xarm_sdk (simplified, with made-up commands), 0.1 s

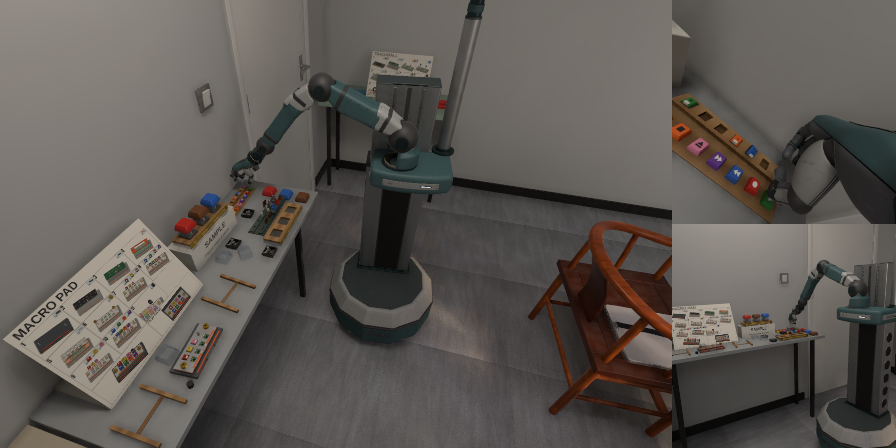R 34 -680 799, 2 -8 -100, -10 -99 8, 7, tips 17 31 107, 18 62 108, 7 44 75. Base. Camera 1259 -62 1691, -75 -12 -65, -16 99 1
arm.set_servo_cartesian([33.6, -679.9, 799.4, 175.5, -1.6, -5.5])
arm.set_gripper_position(61)
arm.move_thumb(17.5, 31.1, 106.7)
arm.move_index(18.0, 62.3, 107.9)
arm.move_middle(6.6, 43.6, 74.6)
base.move(0.0, 0.0, 0.0)

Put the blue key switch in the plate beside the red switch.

arm.set_servo_cartesian([55.5, -688.5, 786.2, 175.2, -2.1, -4.0])
arm.set_gripper_position(65)
arm.move_thumb(17.4, 30.8, 107.2)
arm.move_index(17.3, 62.6, 107.5)
arm.move_middle(6.6, 43.6, 74.7)
base.move(-0.1, 0.0, 0.0)
